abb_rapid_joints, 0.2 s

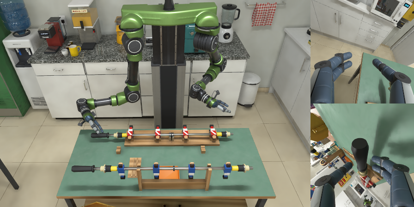R joints 73 0 93 91 -101 117, 368 -452 924, 55 59 -58, -71 -3 -70, 45, tips 0 -32 146, 12 30 147, -12 31 146. L joints -35 -49 137 -79 -82 -150, 231 375 988, 6 88 -47, 97 7 25, 47, tips 0 33 145, 12 -32 147, -12 -31 147. Torso joints 654. Base. Camera 1457 -32 2022, -78 -4 -62, -2 100 -3
T_ROB_R: MoveAbsJ [72.6,0.3,93.3,91.0,-101.1,117.4], vmax, fine, tool0;
T_ROB_R: g_MoveTo 45.4;
T_ROB_R: Set_thumb [0.0,-31.9,145.5];
T_ROB_R: Set_index [11.5,30.4,146.6];
T_ROB_R: Set_middle [-11.5,30.8,146.4];
T_ROB_L: MoveAbsJ [-34.7,-48.7,137.4,-78.6,-81.9,-150.5], vmax, fine, tool0;
T_ROB_L: g_MoveTo 47.5;
T_ROB_L: Set_thumb [0.0,32.9,145.0];
T_ROB_L: Set_index [11.5,-32.1,146.8];
T_ROB_L: Set_middle [-11.5,-31.3,146.6];
Set_torso [653.8];
Set_base [0.0,0.0,0.0];

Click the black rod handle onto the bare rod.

T_ROB_R: MoveAbsJ [74.5,1.3,98.3,92.5,-102.9,123.6], vmax, fine, tool0;
T_ROB_R: g_MoveTo 45.6;
T_ROB_R: Set_thumb [0.0,-31.8,145.6];
T_ROB_R: Set_index [11.5,29.9,146.5];
T_ROB_R: Set_middle [-11.5,30.5,146.4];
T_ROB_L: g_MoveTo 47.9;
T_ROB_L: Set_thumb [0.0,33.0,145.0];
T_ROB_L: Set_index [11.5,-31.9,146.1];
T_ROB_L: Set_middle [-11.5,-31.6,146.6];
Set_base [0.0,0.2,0.0];
